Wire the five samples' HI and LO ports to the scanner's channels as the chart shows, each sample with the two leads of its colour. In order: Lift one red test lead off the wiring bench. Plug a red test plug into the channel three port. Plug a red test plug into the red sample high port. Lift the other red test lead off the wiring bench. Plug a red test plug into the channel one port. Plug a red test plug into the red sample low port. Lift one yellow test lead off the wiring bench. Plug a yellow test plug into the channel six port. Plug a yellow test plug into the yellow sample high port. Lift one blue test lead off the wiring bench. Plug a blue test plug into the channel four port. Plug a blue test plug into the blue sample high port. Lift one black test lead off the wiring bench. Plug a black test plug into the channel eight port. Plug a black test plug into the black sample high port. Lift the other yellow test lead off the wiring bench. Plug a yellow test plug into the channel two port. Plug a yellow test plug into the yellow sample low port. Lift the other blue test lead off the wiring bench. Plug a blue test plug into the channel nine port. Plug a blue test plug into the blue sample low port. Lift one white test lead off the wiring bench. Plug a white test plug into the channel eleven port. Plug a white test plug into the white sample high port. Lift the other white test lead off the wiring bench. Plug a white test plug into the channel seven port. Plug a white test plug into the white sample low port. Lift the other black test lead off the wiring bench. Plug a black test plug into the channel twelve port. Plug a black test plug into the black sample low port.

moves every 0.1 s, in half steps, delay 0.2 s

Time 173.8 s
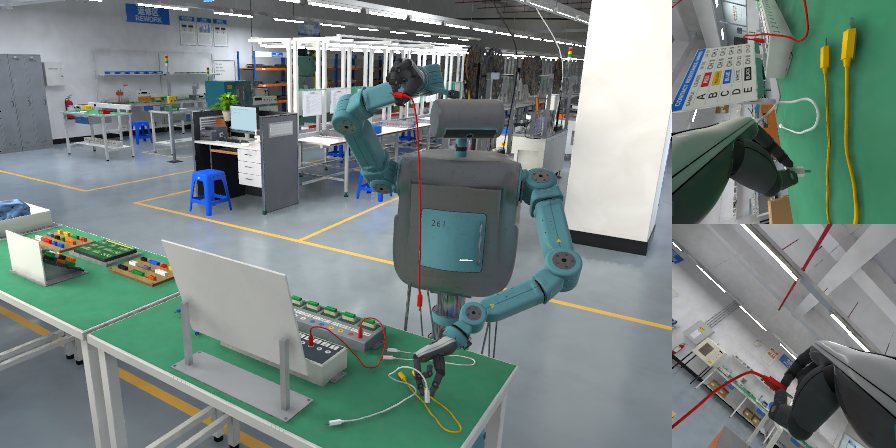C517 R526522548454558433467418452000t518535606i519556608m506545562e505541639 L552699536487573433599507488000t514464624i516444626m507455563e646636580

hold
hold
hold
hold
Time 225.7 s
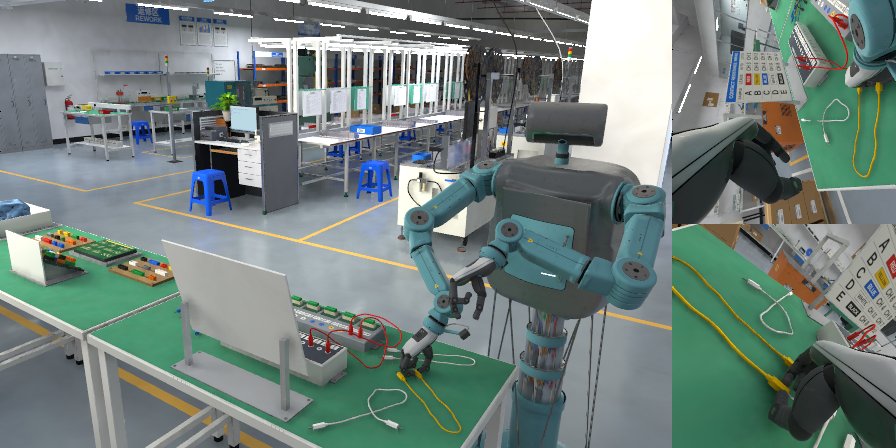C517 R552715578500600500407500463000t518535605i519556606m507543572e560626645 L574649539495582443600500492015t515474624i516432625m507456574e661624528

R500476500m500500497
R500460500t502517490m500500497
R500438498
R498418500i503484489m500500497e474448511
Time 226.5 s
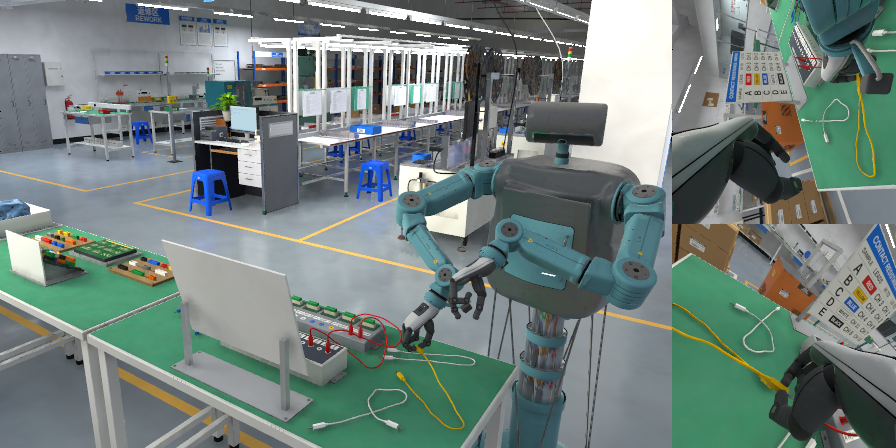C517 R552693578500600500407500463000t517535606i519556608m507544565e554614649 L574648539495582443600500491015t515474624i516432625m507456574e661624528

R498390498500500502500i503484489m500501499e486434512
R498388498500500504500
R498388496499500506500
R498390496499498506500
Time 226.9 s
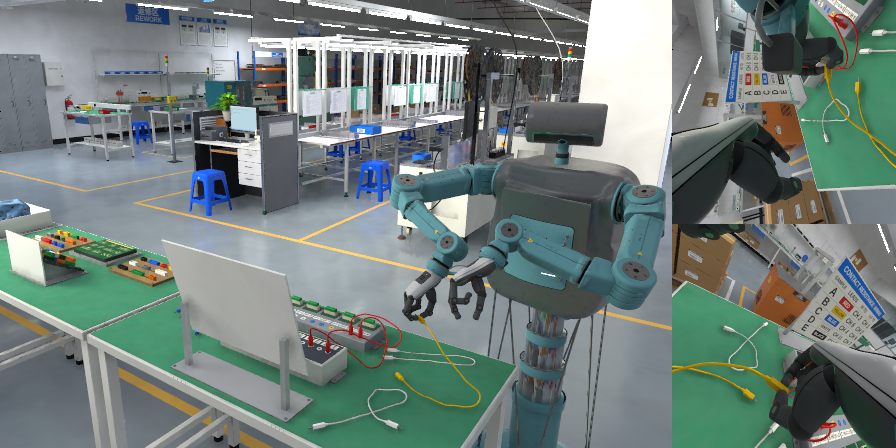C517 R551672577499600499407499463000t517535606i519556608m507544563e550600652 L574649539495582443600500492015t515474624i516432625m507456574e661624528

R497390494497498506500e499442510
R495390493497498506500e503438506
R495390493499498506500e505440507
R495388491497498508500e510442503
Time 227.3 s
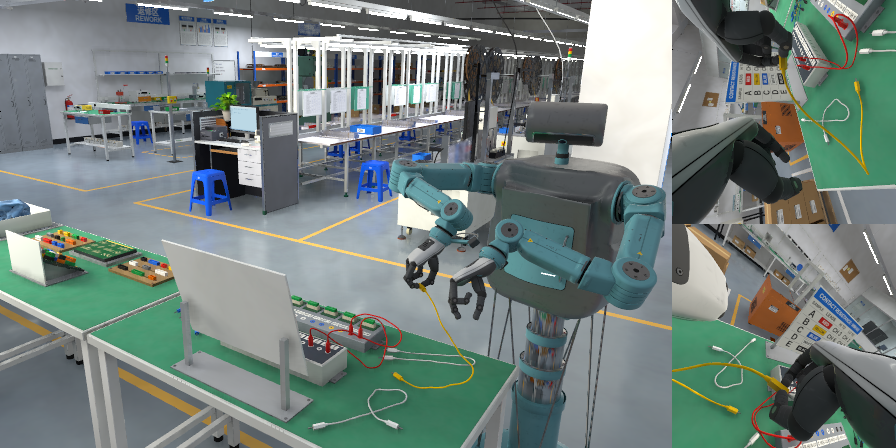C517 R550646576494600497408493462000t517535606i519556608m507544563e549589654 L574649539495582443600500492015t515474624i516432625m507456574e661624528

R493390489497500508500e512444501
R490390487495498509500
R486392482494498513500
R483408476491496521500
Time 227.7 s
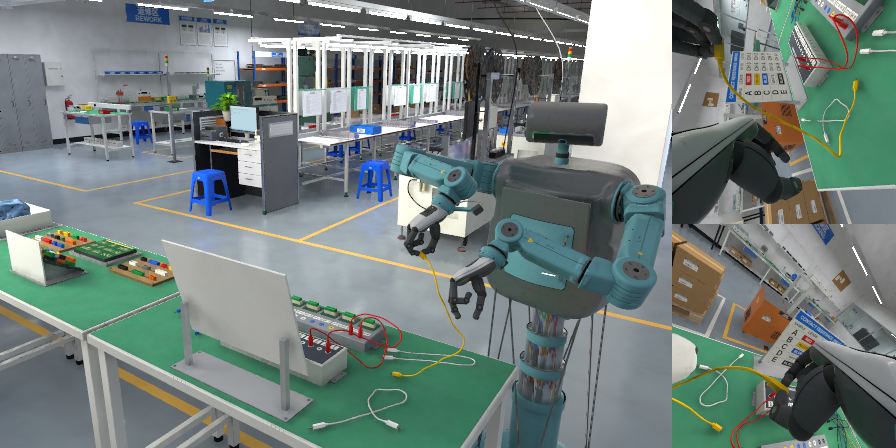C517 R549622574489599495408487462000t517535606i519556608m507544563e551576655 L574649539495582443600500492015t515474624i516432625m507456574e661624528

R478434469488496529500
R479450473489494527500
R488456484492496517500e508480499
R497454494492498517500e510474503
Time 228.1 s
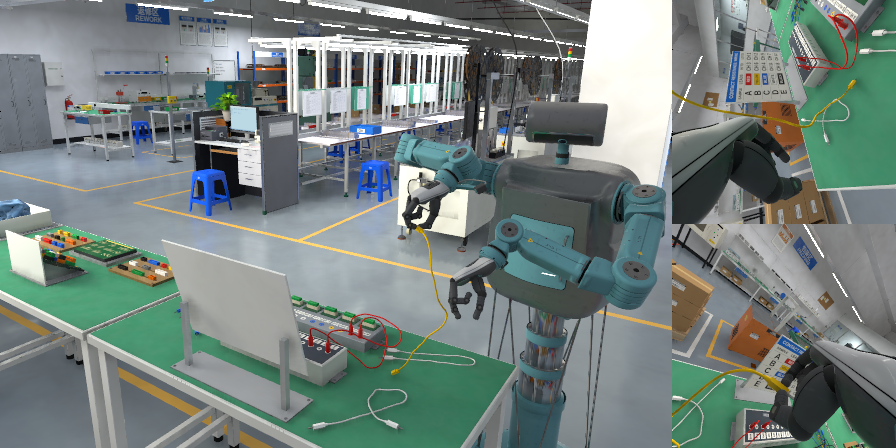C517 R544605569473596488413470460000t517535606i519556608m507544563e553569654 L574649539495582443600500492015t515474624i516432625m507456574e661624528

R502452498489500525500 L500500500
R504454502486500531500
R504456502484500534500
R504454502484500534500 L501502510
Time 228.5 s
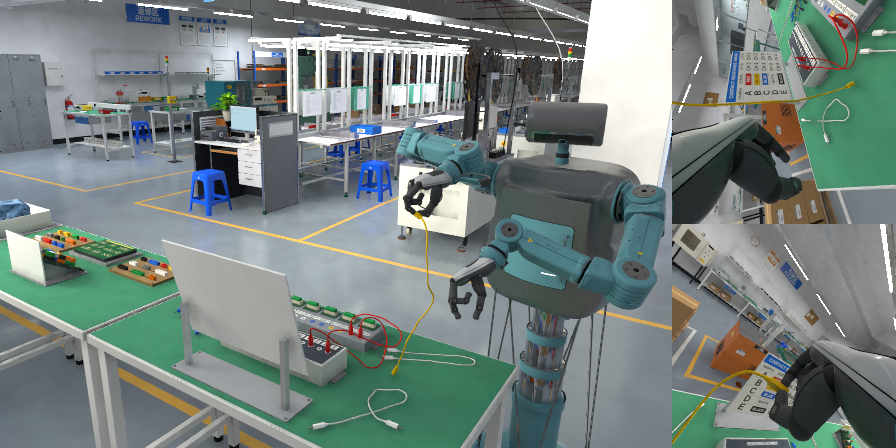C517 R543595567459589481419454462000t517535606i519556608m507544563e555564654 L574649539495582443600500492015t515474624i516432625m507456574e661624528

R506450503484500534500 L504506531
R504446502484500532500e512478501 L496512550
R504444502486500531500e512476503 L477518560
R502444502487500527500e512478501 L462524564
